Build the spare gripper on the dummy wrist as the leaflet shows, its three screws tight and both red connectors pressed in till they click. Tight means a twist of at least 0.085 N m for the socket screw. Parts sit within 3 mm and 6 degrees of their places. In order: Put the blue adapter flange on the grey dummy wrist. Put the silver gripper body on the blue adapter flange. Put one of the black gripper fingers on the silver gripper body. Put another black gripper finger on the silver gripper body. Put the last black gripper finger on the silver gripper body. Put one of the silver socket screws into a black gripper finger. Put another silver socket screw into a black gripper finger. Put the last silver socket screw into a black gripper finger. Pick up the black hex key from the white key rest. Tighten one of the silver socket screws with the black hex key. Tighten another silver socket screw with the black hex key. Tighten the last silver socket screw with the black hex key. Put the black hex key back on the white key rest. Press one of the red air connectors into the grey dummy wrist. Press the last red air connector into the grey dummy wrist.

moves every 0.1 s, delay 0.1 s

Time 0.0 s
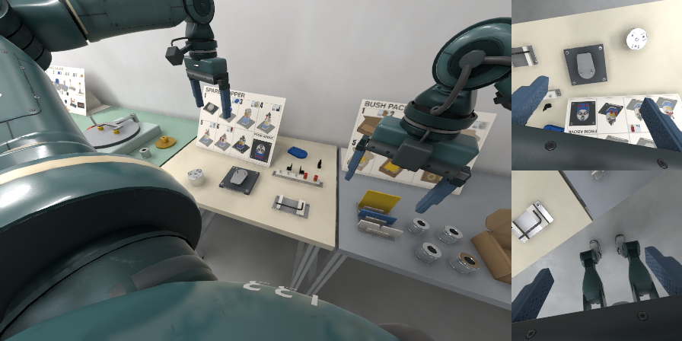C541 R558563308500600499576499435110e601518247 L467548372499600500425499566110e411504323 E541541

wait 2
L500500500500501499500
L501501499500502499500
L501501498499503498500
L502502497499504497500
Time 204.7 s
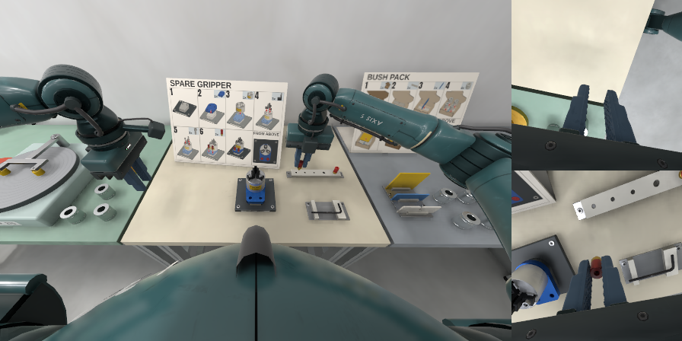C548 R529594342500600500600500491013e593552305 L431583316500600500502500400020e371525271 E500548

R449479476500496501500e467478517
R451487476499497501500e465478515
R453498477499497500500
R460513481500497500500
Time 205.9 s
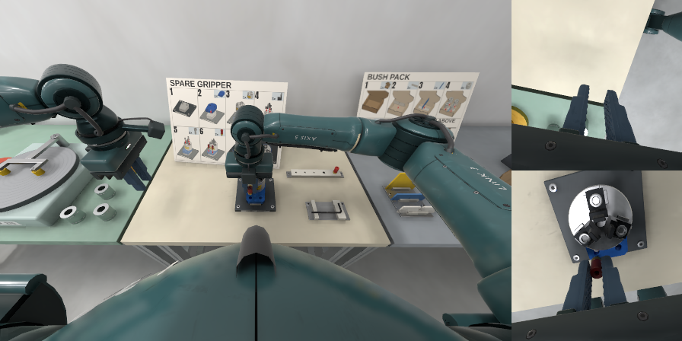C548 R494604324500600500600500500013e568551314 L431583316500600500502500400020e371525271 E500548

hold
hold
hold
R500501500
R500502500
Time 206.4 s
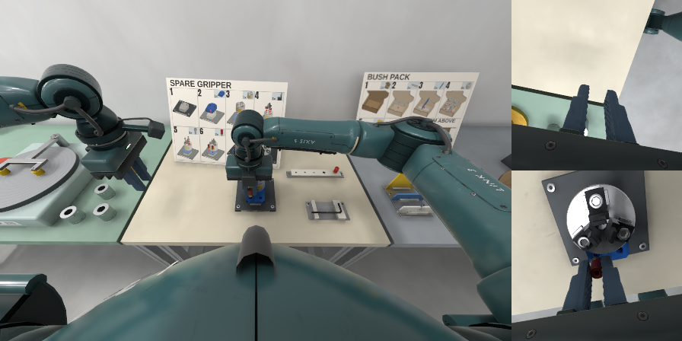C548 R494606324500600500600500500013e568552314 L431583316500600500502500400020e371525271 E500548

R500504500
R500506500
R500507500
R500507500
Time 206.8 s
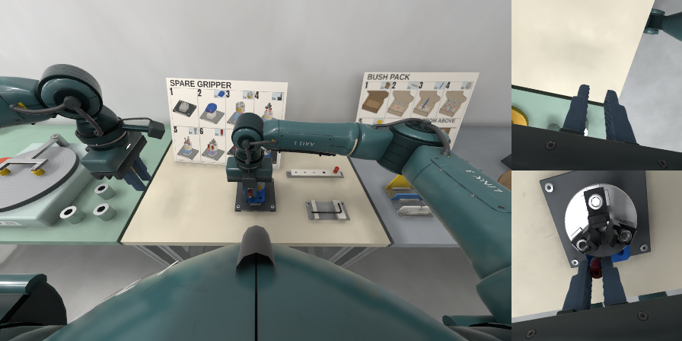C548 R494608324500600500600500500013e568553314 L431583316500600500502500400020e371525271 E500548

R500507500
R500509500
R500510500
R500510500
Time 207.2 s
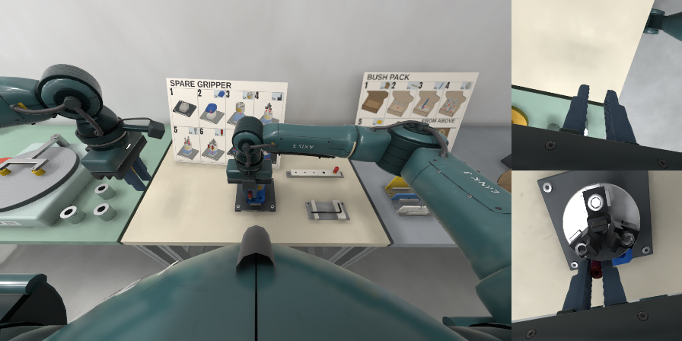C548 R493610325500600500600500500013e568554314 L431583316500600500502500400020e371525271 E500548

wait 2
R500504500
R500502500
R500500500
R500498500
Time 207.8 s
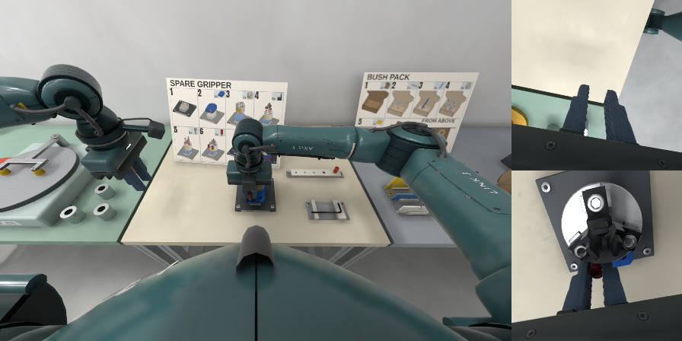C548 R493611325500600500600500500013e568554314 L431583316500600500502500400020e371525271 E500548

hold
hold
R500498500500500500510
R500498500500500500509
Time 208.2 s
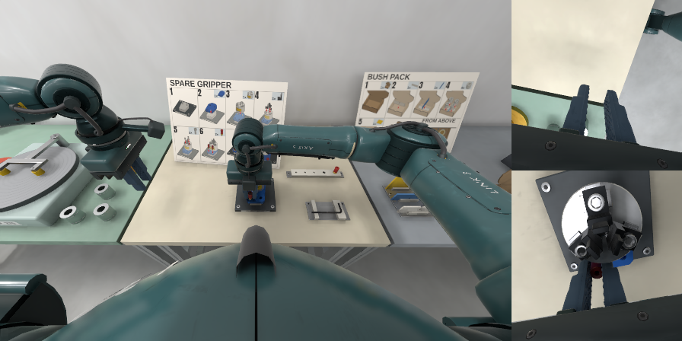C548 R494610324500600500600500500014e568554313 L431583316500600500502500400020e371525270 E500548

hold
hold
R500501500
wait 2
R500501500
R500499500
R500495500
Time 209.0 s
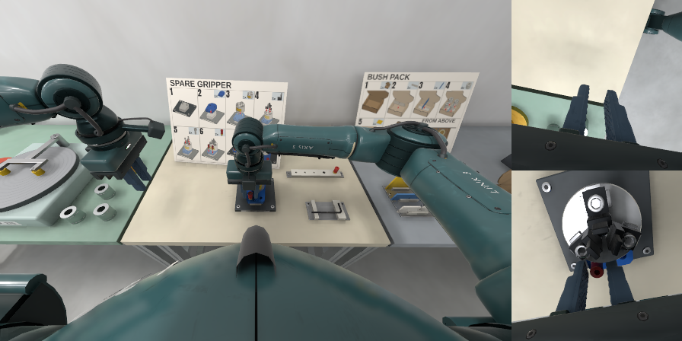C548 R494610325500600500600500500022e568554314 L431583316500600500502500400020e371525271 E500548

R500488500
R500479500
R502471501500500500506
R509465504
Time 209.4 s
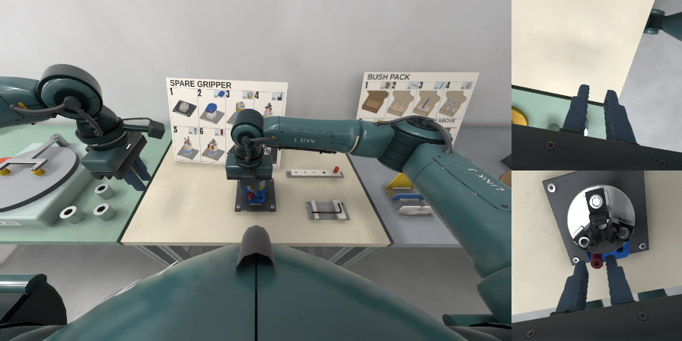C548 R494604325500600500600500500023e568551314 L431583316500600500502500400020e371525271 E500548

R519465507
R533471513
R544481518
R552494521
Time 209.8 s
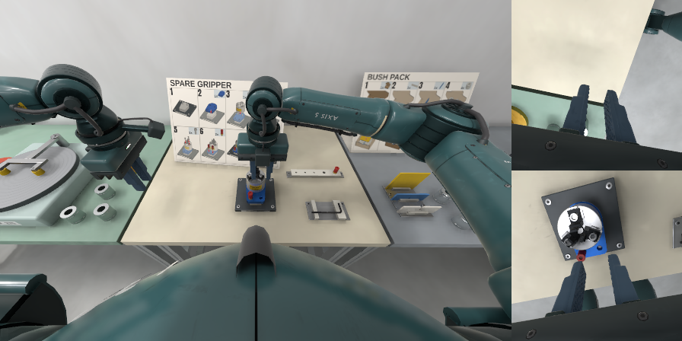C548 R504591329500600500600500500028e575544313 L431583316500600500502500400020e372525271 E500548

R553505522
R552512522
R551515521
R551517521
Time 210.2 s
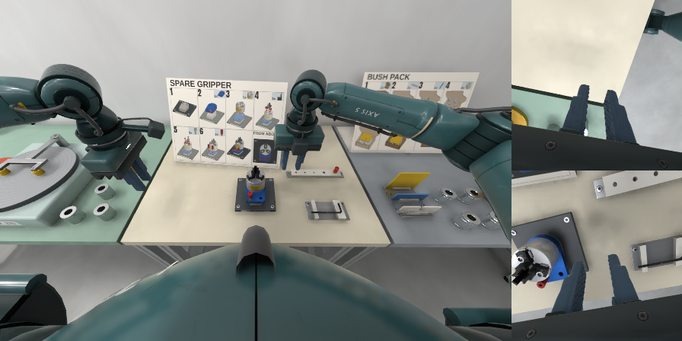C548 R525593338499600499600501500028e592544307 L431583316500600500502500400020e371525270 E500548

R551516521
R550516521
R549516520
R550516521
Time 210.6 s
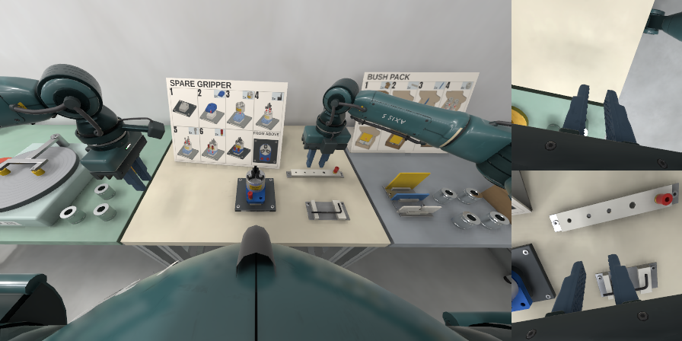C548 R546600347499600499600501500028e603547299 L431583316500600500502500400020e371525270 E500548

R549516520501500499500
R545516519
R538515515
R525512510
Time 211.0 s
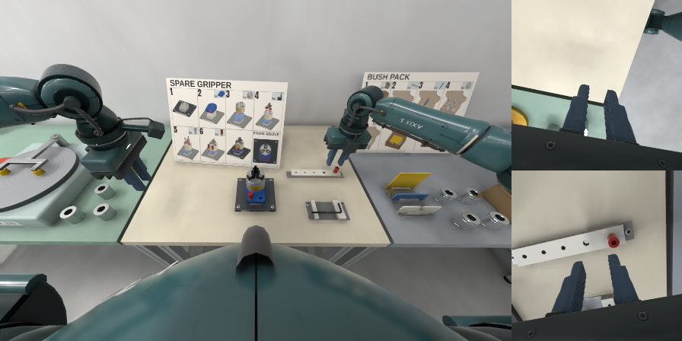C548 R566607355500600500600500500028e609548294 L431583316500600500502500400020e371525271 E500548

R513508505
R504504502
hold
hold
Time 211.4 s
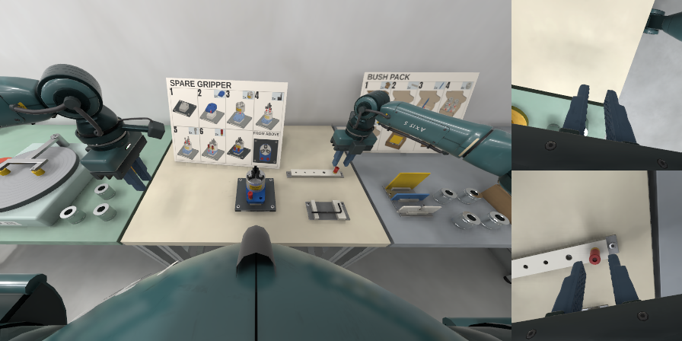C548 R571609357500600500600500500028e610549293 L431583316500600500502500400020e371525271 E500548

R499504500
R499509500
R498515500
R498518500
R499516500
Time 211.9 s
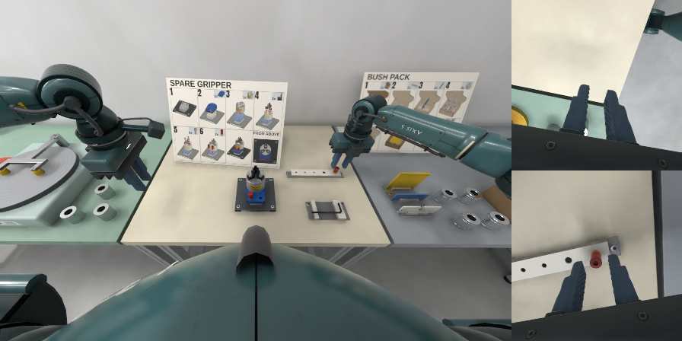C548 R570613357500600500600500500028e609551293 L431583316500600500502500400020e371525271 E500548

R500511500
R500505500
hold
hold
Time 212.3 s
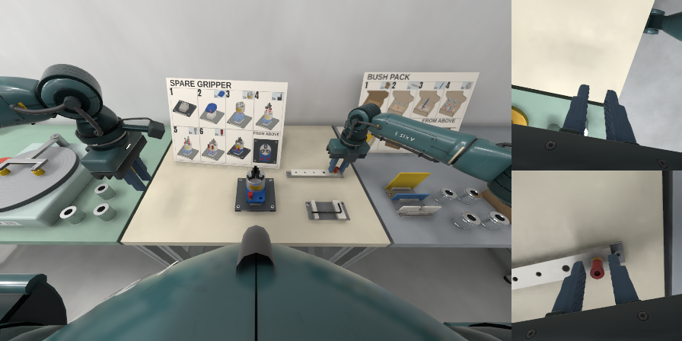C548 R570618357500600500600500500028e609553293 L431583316500600500502500400020e371525271 E500548

R500500500500500500472
hold
hold
hold
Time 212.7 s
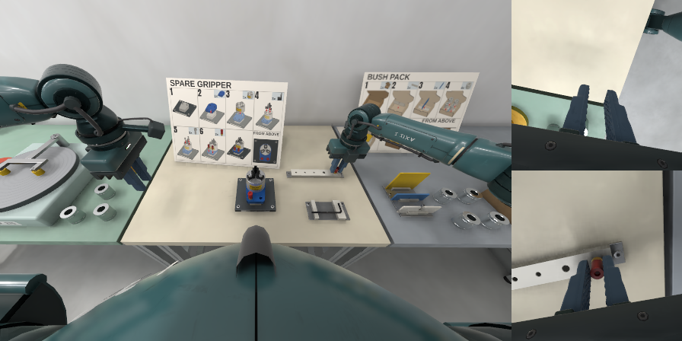C548 R570618357500600500600500500014e609553293 L431583316500600500502500400020e371525271 E500548

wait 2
R500499500
R500497500
R500494500
R499488500
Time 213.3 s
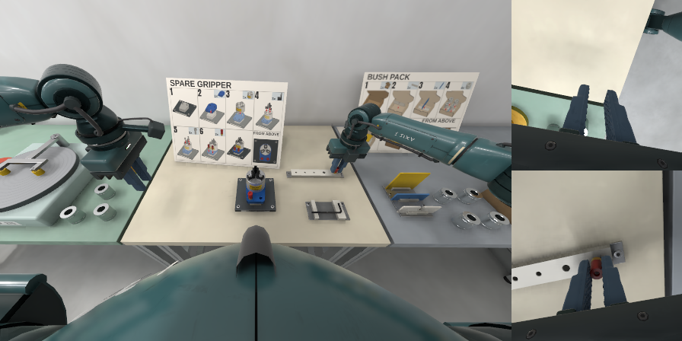C548 R570617357500600500600500500013e609553293 L431583316500600500502500400020e371525271 E500548

R496482498
R485478493
R473478487
R461479482
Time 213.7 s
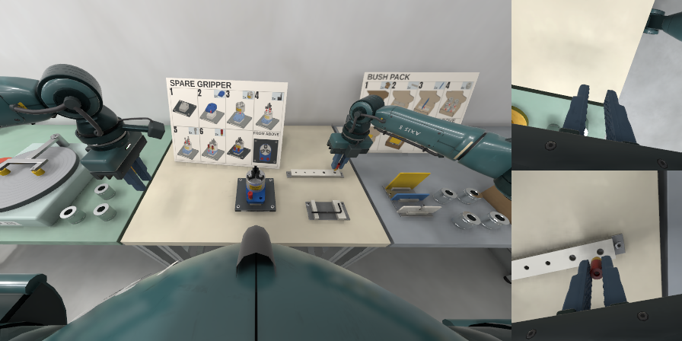C548 R568611356500600500600500500013e609550293 L431583316500600500502500400020e371525271 E500548

R453482478
R449483477
R448483476
R447482476
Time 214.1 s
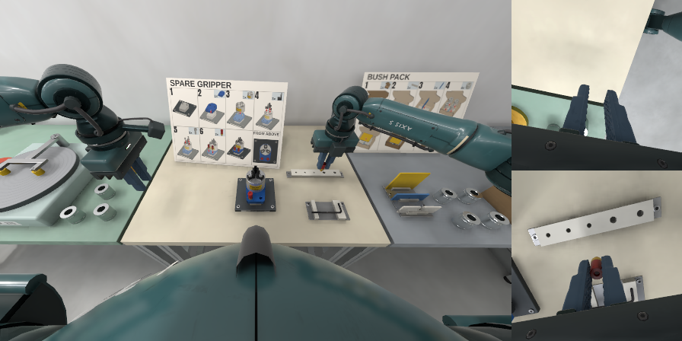C548 R549603347501600500600499500013e606548297 L431583316500600500502500400020e371525271 E500548

R448482476e477492518
R448482475
R449484476
R449486476499500501500
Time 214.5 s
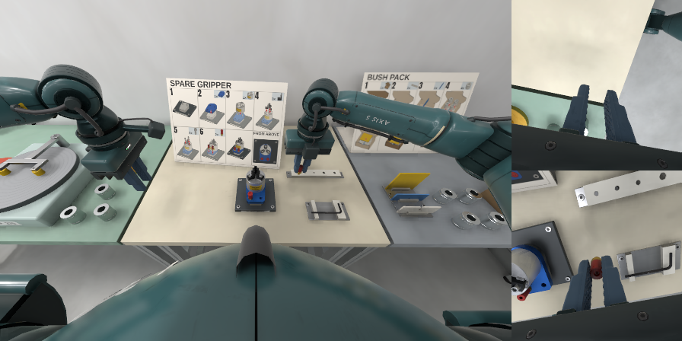C548 R528595337501600500600499500013e596546305 L431583316500600500502500400020e371525271 E500548

R450490477
R456500479
R465511483
R479520490
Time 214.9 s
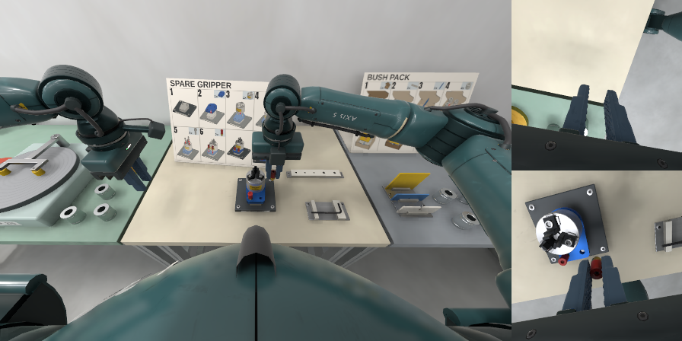C548 R507591327500600500600500500013e581545312 L431583316500600500502500400020e372525271 E500548

R490523496
R497525499
R499523500
R500518500
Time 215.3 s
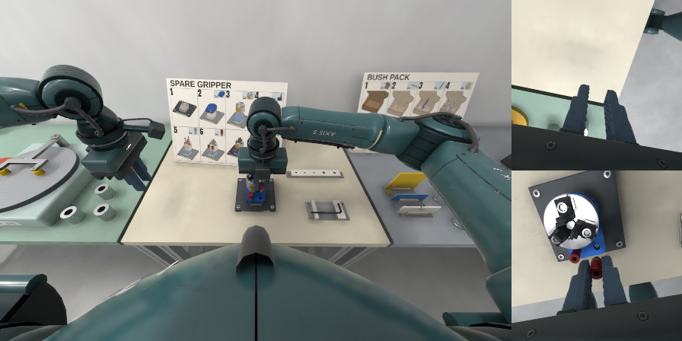C548 R501601324500600500600500500013e576550313 L431583316500600500502500400020e371525271 E500548

R501511500
R501505500
R500502500
hold
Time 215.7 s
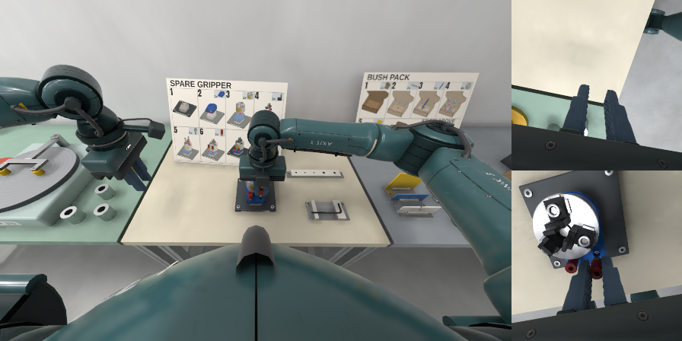C548 R502606324500600500600500500013e576552312 L431583316500600500502500400020e371525271 E500548

R500500500
hold
R500501500
R500503501
R500506501501500501500
R500507500
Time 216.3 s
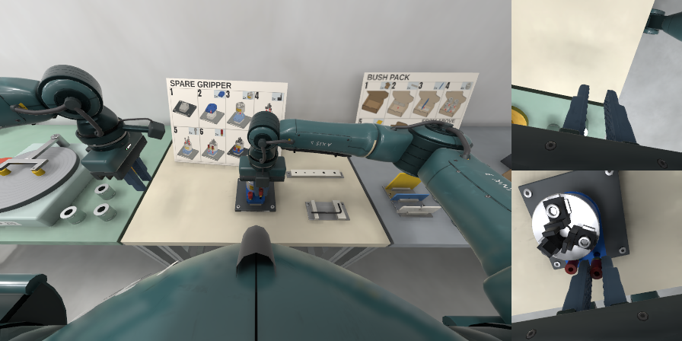C548 R501607324500600500600500500013e576553312 L431583316500600500502500400020e371525271 E500548

R500507500
R500507500
R500507500
R500509500
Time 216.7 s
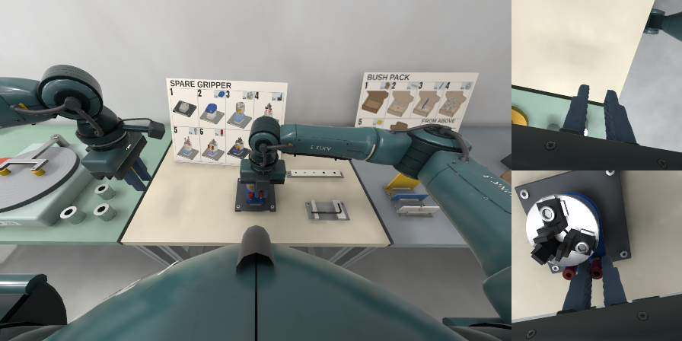C548 R502609325499600501600501500013e577554312 L431583316500600500502500400020e371525271 E500548

R500510500
R500510500
R500510500
R500507500
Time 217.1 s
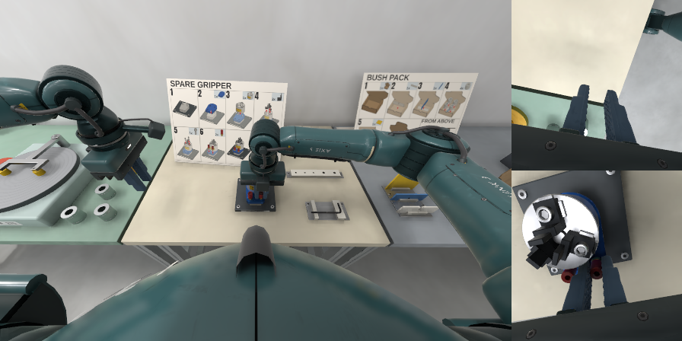C548 R501611325499600501600501500013e577555312 L431583316500600500502500400020e371525271 E500548

R500504500
R500502500
R500500500
R500499500
R500498500
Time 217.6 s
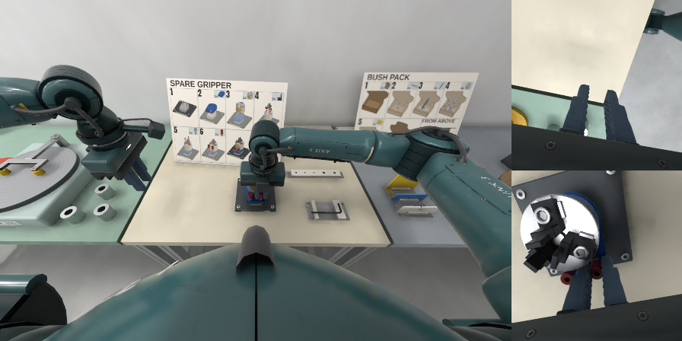C548 R502611324499600501600501500013e577555311 L431583316500600500502500400020e371525271 E500548

hold
hold
R500499500500500500510
R500499500500500500508
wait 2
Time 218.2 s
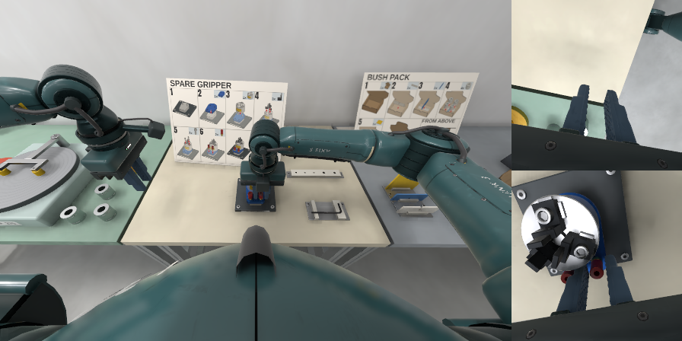C548 R502611325499600500600501500021e577555311 L431583316500600500502500400020e371525271 E500548

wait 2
R500501500
hold
R500498500
R500493500
R500484500
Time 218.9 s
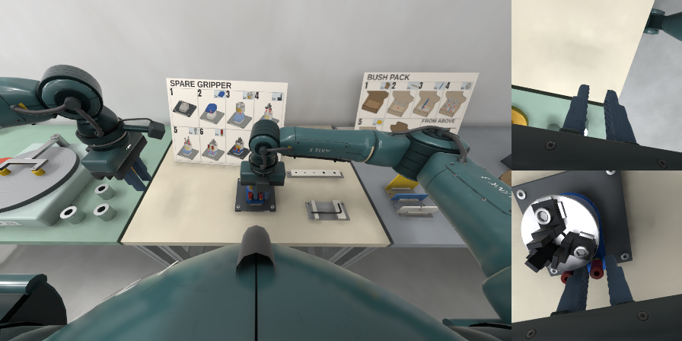C548 R502611324499600500600501500021e577555311 L431583316500600500502500400020e371525271 E500548

R500475499
R504470498
R511470495
R520473491
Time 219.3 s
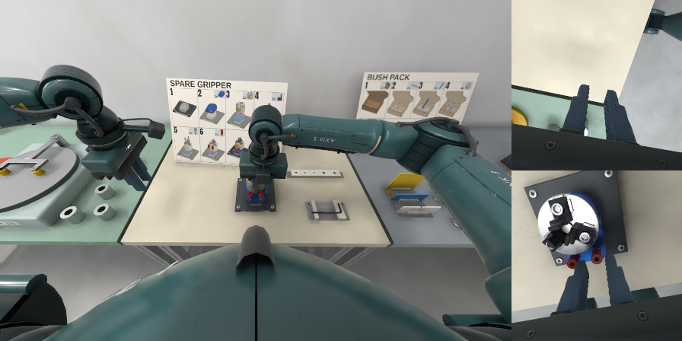C548 R502602324499600501600501500021e577550312 L431583316500600500502500400020e371525271 E500548

R529476487
R535478485
R537479484499500499500
R537479484
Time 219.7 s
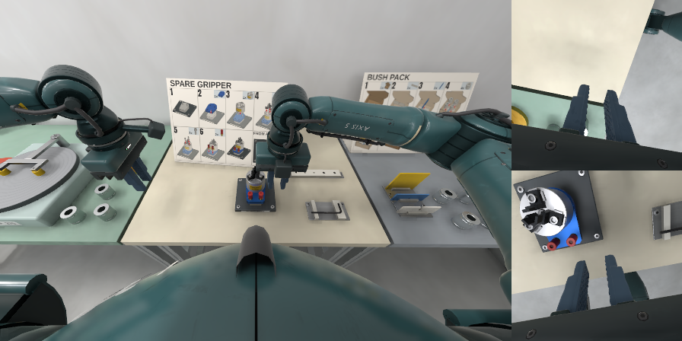C548 R513591319499600501600501500021e588545309 L431583316500600500502500400020e371525271 E500548

R534480485
R529484487
R520489492
R510494496
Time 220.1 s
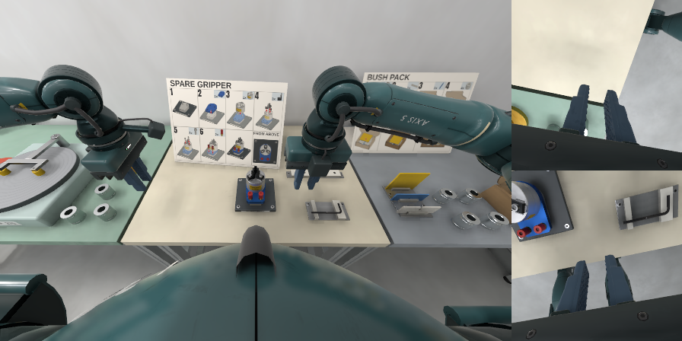C548 R527583313499600500600501500021e601541301 L431583316500600500502500400020e371525271 E500548

R504498498
hold
hold
hold
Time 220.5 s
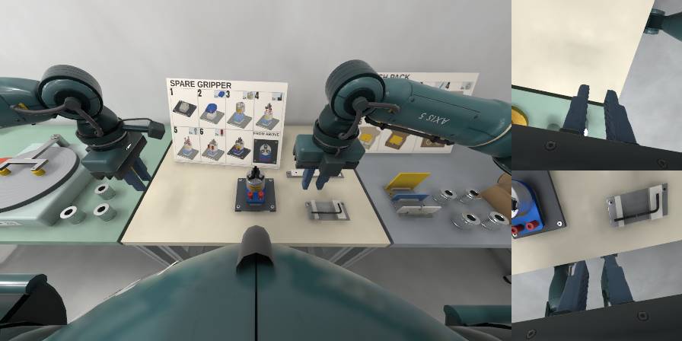C548 R530581312500600500600500500021e603541300 L431583316500600500502500400020e371525271 E500548

hold
hold
hold
hold
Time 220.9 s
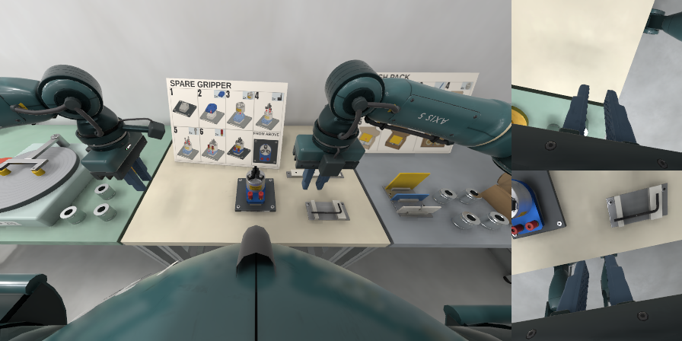C548 R530581312500600500600500500021e603541300 L431583316500600500502500400020e371525271 E500548

hold
hold
hold
hold
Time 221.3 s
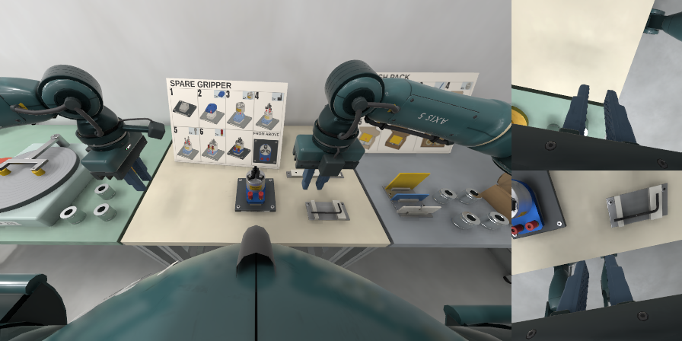C548 R530581312500600500600500500021e603541300 L431583316500600500502500400020e371525271 E500548

done
